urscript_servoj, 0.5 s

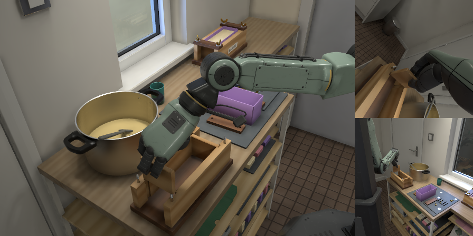R joints 7 13 87 15 -56 -56, 699 -38 166, 29 -30 -91, 79 61 5, 6, tips 19 43 148, 31 67 150, 9 69 150, -14 51 68. Torso joints 802. Base. Camera 757 498 703, -17 -78 -60, -97 24 -4
servoj([0.1251, 0.2250, 1.5107, 0.2623, -0.9778, -0.9808])
rq_move(242)
set_thumb([0.019, 0.043, 0.148])
set_index([0.031, 0.067, 0.150])
set_middle([0.009, 0.069, 0.150])
set_ring([-0.014, 0.051, 0.068])
set_torso([0.802])
set_base([0.000, 0.000, 0.0000])

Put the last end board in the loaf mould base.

servoj([0.1245, 0.2229, 1.4877, 0.2664, -0.9536, -0.9884])
rq_move(255)
set_thumb([0.024, 0.071, 0.137])
set_index([0.028, 0.052, 0.143])
set_middle([0.007, 0.055, 0.143])
set_base([0.000, 0.000, 0.0002])
